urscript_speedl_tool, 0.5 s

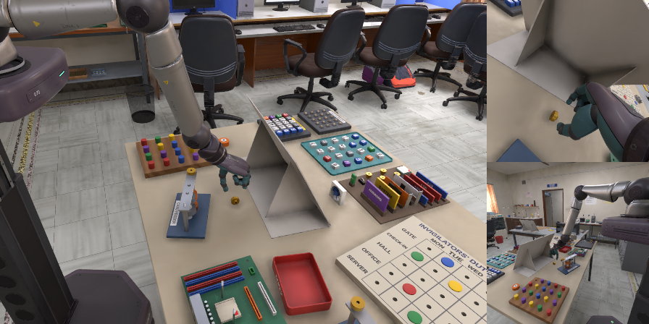R -1 676 833, 1 100 -1, 97 0 24, 28, tips 15 17 125, 15 76 125, 7 44 74, -10 40 66, -22 39 60. Camera 749, 2 57 82, 100 -4 0

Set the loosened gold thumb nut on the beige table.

speedl(in_tool([0.013, 0.005, 0.021, -0.01, -1.08, -0.01]), a=5)
rq_move(174)
set_thumb([0.000, 0.000, 0.000])
set_index([0.000, 0.000, 0.000])
set_middle([0.000, 0.000, 0.000])
set_ring([0.000, 0.000, 0.000])
set_little([0.000, 0.000, 0.000])
